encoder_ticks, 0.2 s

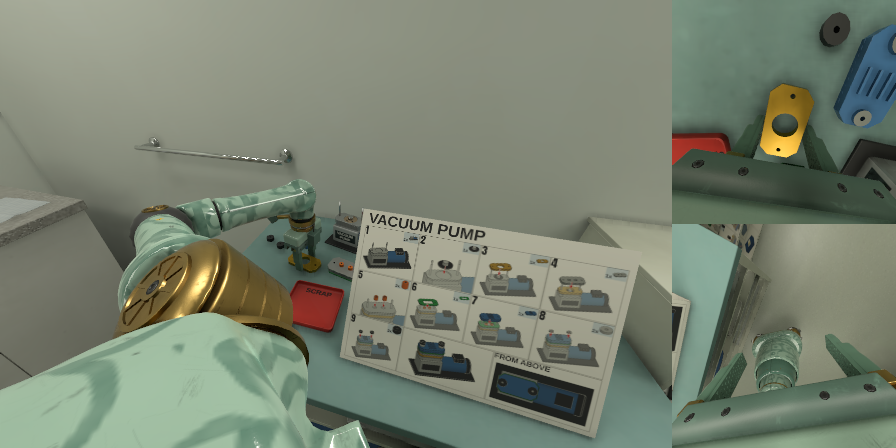R joints 117 39 -102 112 -108 102 -142, 448 -157 1024, 0 0 -100, 0 -100 0, 110. L joints 130 117 -124 99 107 -103 -34, 252 627 865, 0 1 -100, 80 60 1, 52. Torso joints 298. Base. Head 67 33. Camera 117 82 1354, 33 77 -55, 92 -39 0
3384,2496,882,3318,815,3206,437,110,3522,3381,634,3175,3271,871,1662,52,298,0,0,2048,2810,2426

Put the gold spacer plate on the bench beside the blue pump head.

3384,2496,882,3317,815,3206,437,110,3522,3382,630,3175,3267,875,1661,44,298,0,0,2048,2810,2426
